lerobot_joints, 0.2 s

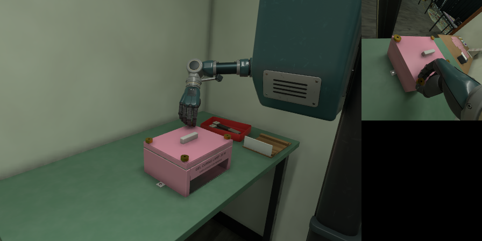R joints 52 49 -63 85 103 -86 -92, 472 -187 939, 0 -1 -100, -50 87 -1, 17, tips 15 31 124, 21 62 125, 4 64 125, -13 58 122, -28 60 109. Torso joints 807. Camera -114 592 1322, 60 -71 -36, -76 -65 3
{"j1.pos": 52.4, "j2.pos": 49.5, "j3.pos": -62.8, "j4.pos": 85.0, "j5.pos": 103.4, "j6.pos": -85.6, "j7.pos": -91.9, "grip.pos": 18, "thumb_x.pos": 15.3, "thumb_y.pos": 31.4, "thumb_z.pos": 124.0, "index_x.pos": 21.0, "index_y.pos": 62.4, "index_z.pos": 125.1, "middle_x.pos": 3.9, "middle_y.pos": 64.2, "middle_z.pos": 125.2, "ring_x.pos": -12.9, "ring_y.pos": 57.9, "ring_z.pos": 121.5, "little_x.pos": -27.5, "little_y.pos": 60.1, "little_z.pos": 109.0, "t1.pos": 807.5}

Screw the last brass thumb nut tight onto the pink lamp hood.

{"j1.pos": 50.9, "j2.pos": 51.2, "j3.pos": -61.7, "j4.pos": 87.1, "j5.pos": 103.4, "j6.pos": -81.8, "j7.pos": -86.8, "grip.pos": 1, "thumb_x.pos": 18.3, "thumb_y.pos": 59.4, "thumb_z.pos": 112.0, "index_x.pos": 20.0, "index_y.pos": 45.0, "index_z.pos": 119.1, "middle_x.pos": 4.3, "middle_y.pos": 55.7, "middle_z.pos": 121.2, "ring_x.pos": -12.9, "ring_y.pos": 58.5, "ring_z.pos": 121.5, "little_x.pos": -27.5, "little_y.pos": 59.6, "little_z.pos": 109.0, "t1.pos": 807.5}
